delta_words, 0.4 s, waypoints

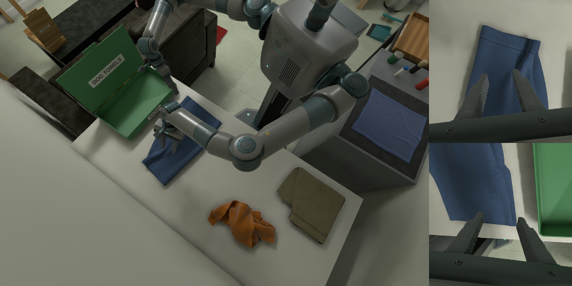R -194 961 652, 30 93 -22, -54 35 77, 63. L -195 960 314, -19 94 -27, -92 -7 38, 46. Base. Camera 1112, 3 94 34, 100 -3 0

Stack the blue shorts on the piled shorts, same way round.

R left 21 down 9 near 77 tipaway 8 cw 29 tipright 1 L right 99 down 9 away 4 tipaway 11 ccw 26 tipleft 1 open 18 B500500500
